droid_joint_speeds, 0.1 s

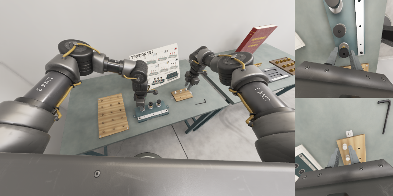R joints 86 13 -124 36 -65 25 10, 677 -307 57, 0 0 -100, -94 -33 0, 29. L joints 90 6 -110 97 -70 -3 87, 473 48 77, 1 0 -100, -100 7 -1, 37. Torso joints 816. Base. Camera 124 2 652, 59 2 -81, 3 -100 0

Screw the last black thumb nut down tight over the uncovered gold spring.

[-0.02, -0.01, -0.01, -0.02, 0.01, 0.01, -0.01, 0.74, 0.02, -0.04, -0.07, -0.05, 0.05, 0.06, 2.11, 0.66, 0.009, 0.000, 0.000, 0.00]
